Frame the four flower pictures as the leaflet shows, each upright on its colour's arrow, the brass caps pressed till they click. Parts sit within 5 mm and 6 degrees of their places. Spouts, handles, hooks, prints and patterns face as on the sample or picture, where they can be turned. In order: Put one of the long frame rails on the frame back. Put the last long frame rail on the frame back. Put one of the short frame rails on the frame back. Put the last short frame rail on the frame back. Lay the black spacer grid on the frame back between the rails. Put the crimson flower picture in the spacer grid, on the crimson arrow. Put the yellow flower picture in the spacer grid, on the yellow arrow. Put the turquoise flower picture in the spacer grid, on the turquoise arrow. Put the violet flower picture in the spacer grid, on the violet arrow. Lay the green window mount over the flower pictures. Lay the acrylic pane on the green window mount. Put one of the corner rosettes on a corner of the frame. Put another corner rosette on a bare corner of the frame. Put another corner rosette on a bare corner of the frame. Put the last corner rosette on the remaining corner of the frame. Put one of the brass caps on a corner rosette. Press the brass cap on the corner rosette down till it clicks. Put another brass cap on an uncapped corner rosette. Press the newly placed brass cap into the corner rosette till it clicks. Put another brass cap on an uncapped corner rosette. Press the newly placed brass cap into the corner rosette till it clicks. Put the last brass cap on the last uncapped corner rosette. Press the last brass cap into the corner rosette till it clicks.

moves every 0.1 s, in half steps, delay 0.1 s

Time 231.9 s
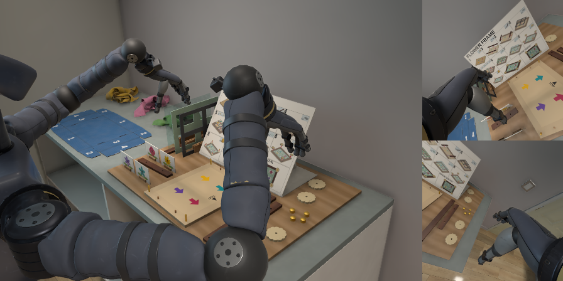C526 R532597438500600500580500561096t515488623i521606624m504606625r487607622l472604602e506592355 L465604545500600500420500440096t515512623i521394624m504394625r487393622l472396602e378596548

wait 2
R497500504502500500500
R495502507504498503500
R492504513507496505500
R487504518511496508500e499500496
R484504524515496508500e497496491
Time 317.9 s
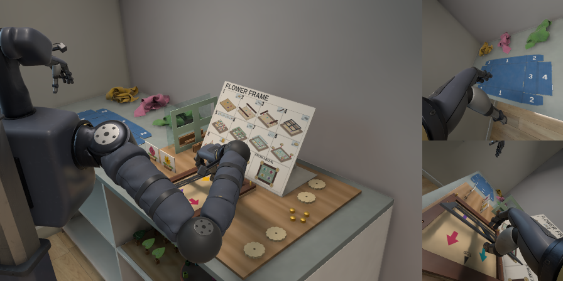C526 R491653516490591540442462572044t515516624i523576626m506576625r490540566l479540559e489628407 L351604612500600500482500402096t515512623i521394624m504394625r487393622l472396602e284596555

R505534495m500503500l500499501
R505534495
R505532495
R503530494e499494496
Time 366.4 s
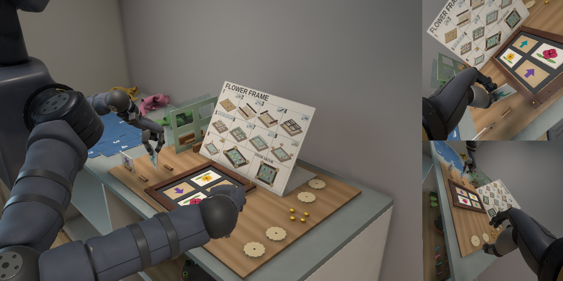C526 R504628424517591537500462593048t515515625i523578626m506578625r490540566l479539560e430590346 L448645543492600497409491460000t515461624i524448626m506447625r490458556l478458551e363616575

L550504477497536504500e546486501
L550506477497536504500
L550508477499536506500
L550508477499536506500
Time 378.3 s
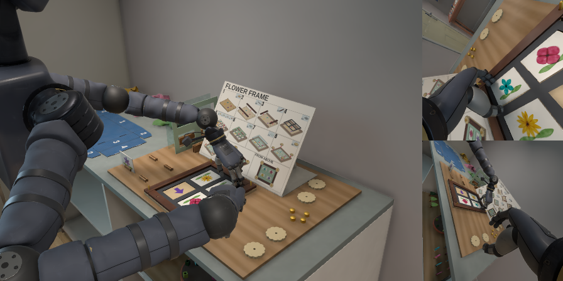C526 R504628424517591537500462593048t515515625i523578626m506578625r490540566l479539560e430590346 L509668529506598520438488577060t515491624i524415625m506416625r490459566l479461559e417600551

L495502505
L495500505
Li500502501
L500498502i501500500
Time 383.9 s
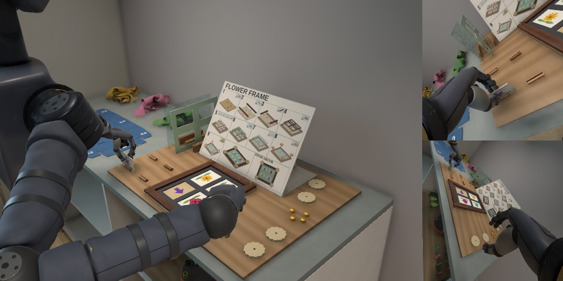C526 R504628424517591537500462593048t515515625i523578626m506578625r490540566l479539560e430591346 L414663568504600503424505435012t515467625i524440626m506441626r490460566l479461560e321594580

Lt500495500i500507500m500506500
Lt500495500i500507500m500506500
Lt500494500
Lt500496499m500502499
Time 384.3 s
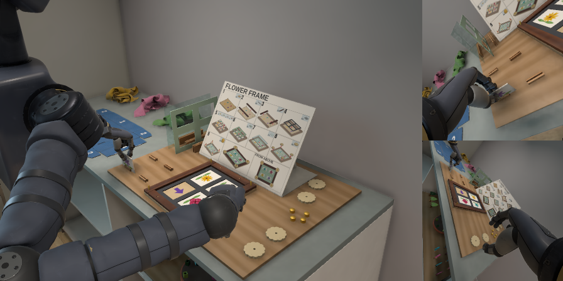C526 R504628424517591537500462593048t515515625i523578626m506578625r490540566l479539560e430591346 L414663568504600504424505435000t515463625i524447626m507447626r490460566l479461560e321594580

Lt501492496i499504498m499503497r500500498l500500499
Lt501487495i498505498m499505497r500500497l501500497
Lt501486495r500500497
Lr500500497l501500497
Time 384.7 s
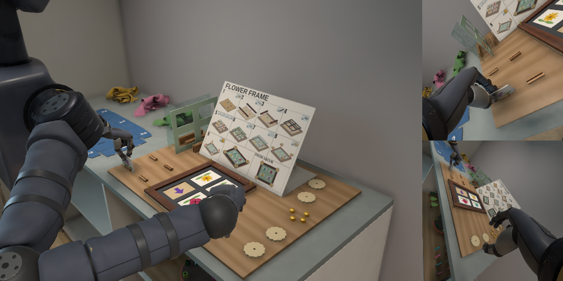C526 R504628424517591537500462593048t515515625i523578626m506578625r490540566l479539560e430591346 L414663568504600503425505435000t515463625i523450626m506449625r490460564l479461558e321594580

L500496500t502487495m500503498r500500497
L500488500r500500497l500500498
L500476500t502487496r500500497l500500498
L500464500e499476508
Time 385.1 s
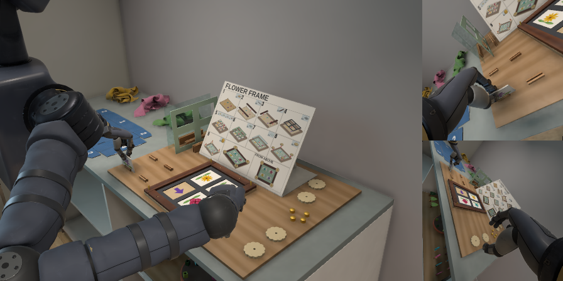C526 R504628424517591537500462593048t515515625i523578626m506578625r490540566l479539560e430591346 L414661568504600503425505435000t515463624i523450626m506449625r490460560l479461555e320593581

L502456502498508502500r500499497l500499498e497468508
L507452505497518504500
L516458500495528505500
L528468490495534507500i500502499r499499499l500499499
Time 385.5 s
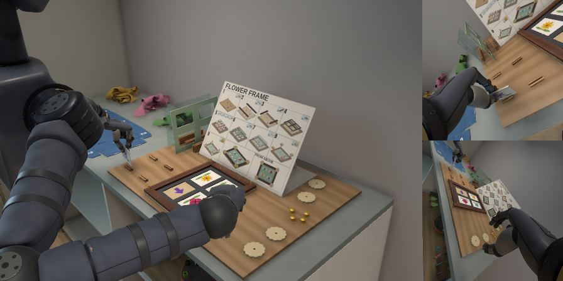C526 R504628424517591537500462593048t515515625i523578626m506578625r490540566l479539560e430591346 L415652568502600502419503441000t514463625i523450625m506448625r491459557l479460552e319586582

L540482480495538507500
L548494467497540508500
L550502461497538508500r500499499l500499499
L553504460497538508500
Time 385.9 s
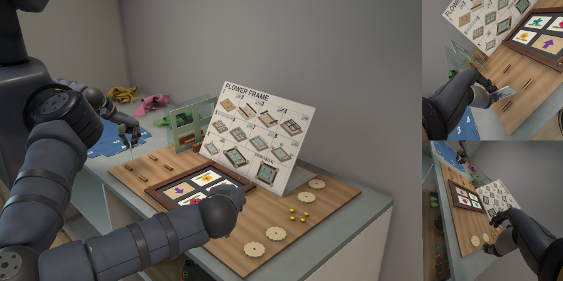C526 R504628424517591537500462593048t515515625i523578626m506578625r490540566l479539560e430591346 L423649563496600499406496466000t514462625i523451625m506448625r490458557l478459552e328589585

L553502460499538508500
L553502460499538508500
L553504460499538508500
L553504460499538508500e580506506
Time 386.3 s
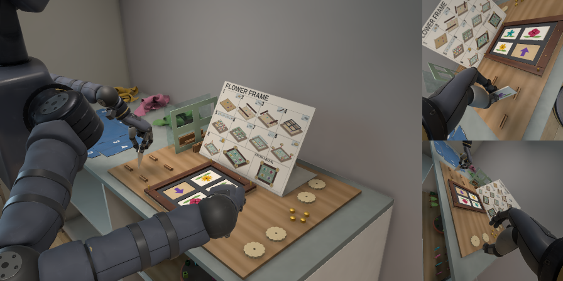C526 R504628424517591537500462593048t515515625i523578626m506578625r490540566l479539560e430590346 L434649554490600500401490494000t514462625i523451625m506448625r490458556l478458551e343593587

L553502458501538508500
L553502460501536508500
L553504458501536508500
L553504458503538509500
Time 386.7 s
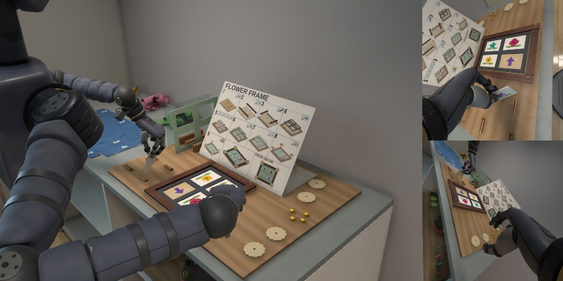C526 R504628424517591537500462593048t515515625i523578626m506578625r490540566l479539560e430590346 L445650546484599503404484521000t514462625i523451625m506448625r490458556l478458551e361594587

L551502457503538507500
L551502459503538507500
L551502459503538507500
L551502457505538507500
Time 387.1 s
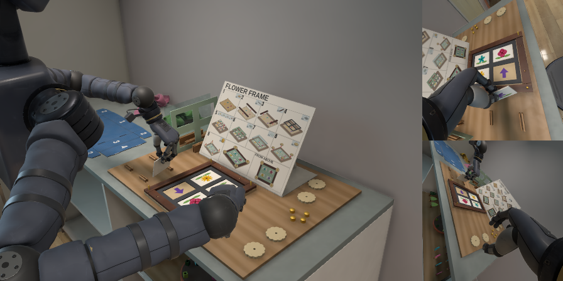C526 R504628424517591537500462593048t515515625i523578626m506578625r490540566l479539560e430590346 L456651537480597511415477547000t514462625i523451625m506448625r490458556l478458551e379594583

L547508457505538507500
L539516459505538507500t503486495r500499500
L521524467505534505500
L500534474506526503500e525506484
